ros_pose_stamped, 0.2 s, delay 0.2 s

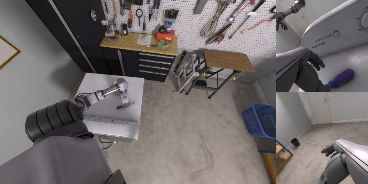R 315 -470 1137, 68 -31 -66, -58 -77 -24, 96, tips 15 -12 123, 26 105 124, 5 106 125, -16 106 122, -40 102 103. L 266 390 999, -8 3 -100, 32 95 0, 47, tips 15 -18 124, 23 -79 126, 5 -80 125, -14 -81 122, -35 -81 109. Base. Head 55 62. Camera 197 53 1827, 27 38 -88, 82 -57 0
right_pose: {position: {x: 0.3149, y: -0.4701, z: 1.1367}, orientation: {x: 0.847, y: -0.335, z: 0.412, w: 0.020}}
right_gripper: {position: 0.0960}
right_thumb: {thumb_x: 0.0150, thumb_y: -0.0120, thumb_z: 0.1231}
right_index: {index_x: 0.0259, index_y: 0.1054, index_z: 0.1244}
right_middle: {middle_x: 0.0050, middle_y: 0.1063, middle_z: 0.1253}
right_ring: {ring_x: -0.0161, ring_y: 0.1062, ring_z: 0.1217}
right_little: {little_x: -0.0397, little_y: 0.1020, little_z: 0.1032}
left_pose: {position: {x: 0.2659, y: 0.3902, z: 0.9991}, orientation: {x: -0.162, y: -0.986, z: -0.007, w: 0.043}}
left_gripper: {position: 0.0469}
left_thumb: {thumb_x: 0.0155, thumb_y: -0.0175, thumb_z: 0.1243}
left_index: {index_x: 0.0233, index_y: -0.0785, index_z: 0.1256}
left_middle: {middle_x: 0.0050, middle_y: -0.0804, middle_z: 0.1252}
left_ring: {ring_x: -0.0138, ring_y: -0.0806, ring_z: 0.1217}
left_little: {little_x: -0.0351, little_y: -0.0807, little_z: 0.1091}
base: {forward: 0.0000, left: 0.0000, turn_left: 0.000}
head: {pan: 0.959, tilt: 1.083}

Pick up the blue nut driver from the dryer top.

right_pose: {position: {x: 0.3148, y: -0.4702, z: 1.1368}, orientation: {x: 0.847, y: -0.335, z: 0.412, w: 0.020}}
left_pose: {position: {x: 0.2662, y: 0.3907, z: 0.9900}, orientation: {x: -0.161, y: -0.986, z: -0.008, w: 0.041}}
left_gripper: {position: 0.0518}
left_thumb: {thumb_x: 0.0154, thumb_y: -0.0137, thumb_z: 0.1242}
left_index: {index_x: 0.0236, index_y: -0.0800, index_z: 0.1256}
left_middle: {middle_x: 0.0050, middle_y: -0.0808, middle_z: 0.1253}
left_ring: {ring_x: -0.0141, ring_y: -0.0803, ring_z: 0.1217}
left_little: {little_x: -0.0349, little_y: -0.0805, little_z: 0.1092}
base: {forward: 0.0001, left: 0.0002, turn_left: 0.000}
